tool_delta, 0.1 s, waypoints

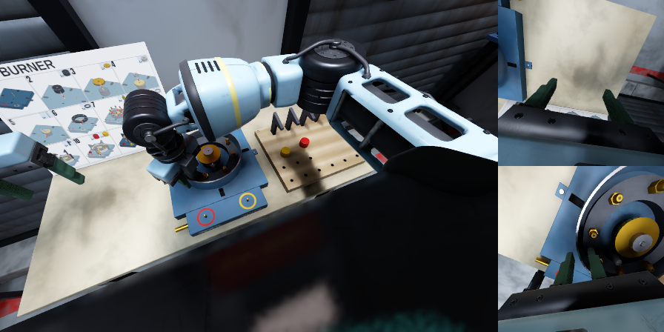R -158 398 209, 3 100 0, 41 -1 91, 26. L -415 318 150, 0 100 0, -93 0 -37, 87. Base. Head -22 58. Camera 454, 0 85 53, 100 0 0

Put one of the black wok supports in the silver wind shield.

R489524467500500509500 L500500499500500499501 B501500500 E504500
